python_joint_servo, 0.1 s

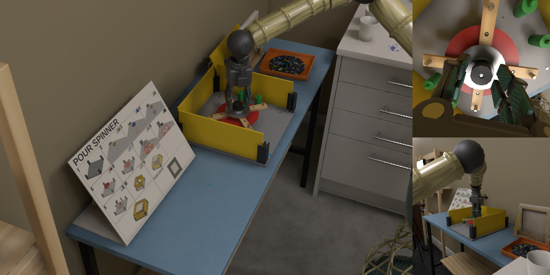R joints 124 26 56 90 -59 -75 -72, 802 -80 94, 0 0 -100, -84 -55 0, 48. Torso joints 460. Base. Camera 331 1327 1173, 30 -71 -64, -92 -38 -1
arm.servo_j([2.165, 0.455, 0.986, 1.571, -1.027, -1.313, -1.265])
arm.gripper.move(0.048)
torso.move(0.460)
base.move(0.000, 0.000, 0.000)

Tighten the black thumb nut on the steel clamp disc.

arm.servo_j([2.123, 0.478, 1.051, 1.571, -1.076, -1.353, -1.709])
